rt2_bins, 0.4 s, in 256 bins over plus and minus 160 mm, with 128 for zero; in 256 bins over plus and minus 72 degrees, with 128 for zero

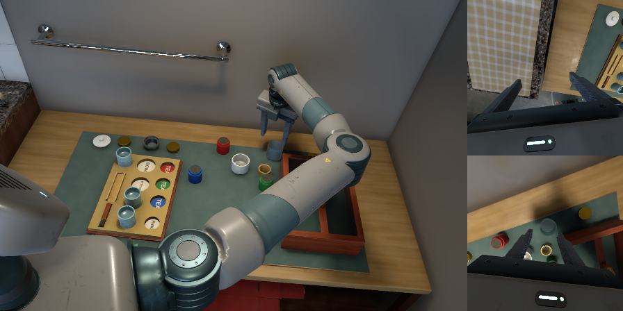R 622 -635 115, 9 -9 -99, -72 -70 0, 67. L 648 273 280, 0 0 -100, 0 -100 0, 128. Base. Camera -227 -185 1015, 64 -24 -73, -27 -96 8

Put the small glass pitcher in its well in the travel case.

0 129 125 114 128 128 128 122 128 128 128 128 128 128 0 128 128 128
